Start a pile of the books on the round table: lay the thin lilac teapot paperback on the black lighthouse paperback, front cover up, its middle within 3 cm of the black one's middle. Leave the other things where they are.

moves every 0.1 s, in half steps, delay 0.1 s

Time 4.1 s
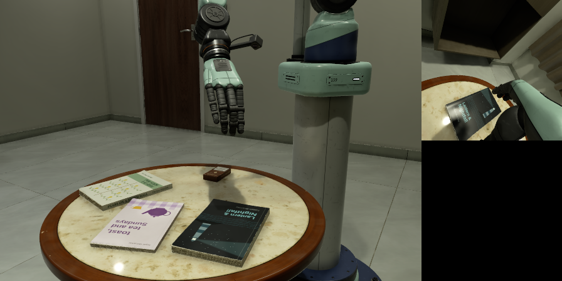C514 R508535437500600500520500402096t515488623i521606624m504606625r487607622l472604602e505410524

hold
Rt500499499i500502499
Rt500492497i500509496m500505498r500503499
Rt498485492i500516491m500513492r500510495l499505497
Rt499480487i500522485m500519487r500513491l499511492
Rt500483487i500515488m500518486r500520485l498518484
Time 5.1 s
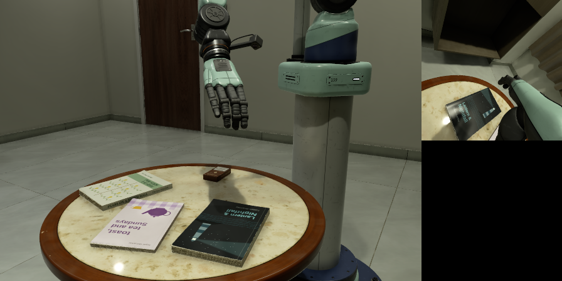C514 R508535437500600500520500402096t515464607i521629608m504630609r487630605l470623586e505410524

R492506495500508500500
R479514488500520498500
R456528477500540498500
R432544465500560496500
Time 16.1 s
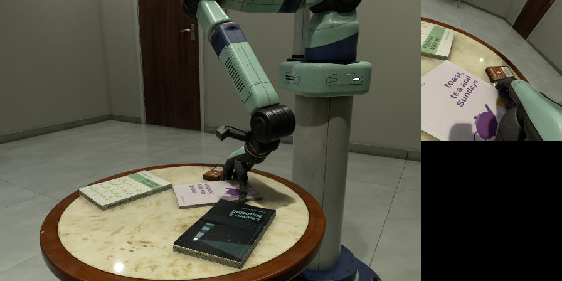C514 R512586464481598498477497597096t516476617i521617617m504619617r488619615l472611597e494464486

hold
Rt499507503i499491504m500495503l500499501
Rt499510504l500498502
R500508500t499511504i500489505m500494503
R508508499498504500500t499512505i500489505m500493503
R518508497498508500500t499513505i500488505l500499501
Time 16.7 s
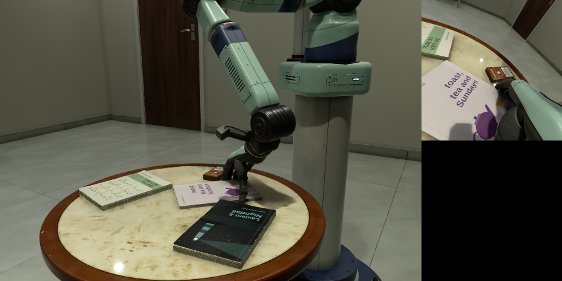C514 R512586464481598499477497597096t516476616i521617618m505619617r488618616l472609599e494464486

R534508495498516500500t499515505i499487505m499492503l500499501
R553508490498524500500t498516505i499486505r500496502e505530492
R565508485498530500500t496517505i498485505m497492503r500495502l500499501e505536490
R573508483498532498500t495518506m498491503e507540488
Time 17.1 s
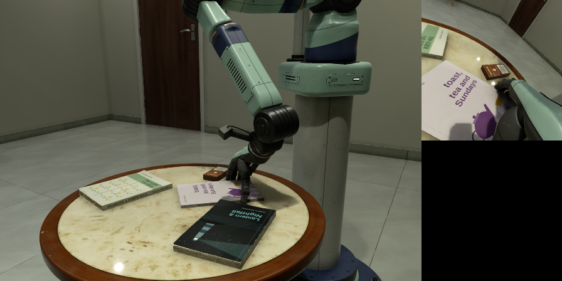C514 R516586463480598500485497599096t519477617i522617618m506619618r488618616l472608600e495466484

R574508479498532498500t494518506i498484506r500494502e509538485
R574508475498532498500t494517505e509538483
R574508471498530500500t495516505i499486505m498492502r500495502e511538481
R574508469498530500500t496514504i499488504m498493502
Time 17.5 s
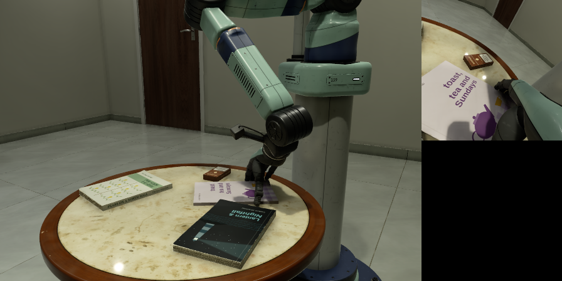C514 R527586460481598503502497600096t516477617i522616618m505618619r489618616l472607600e496471482

R573508467498528498500t496512504m498494502
R569506465498526498500t495511503
R569506461500522498500
R567504459500520498500
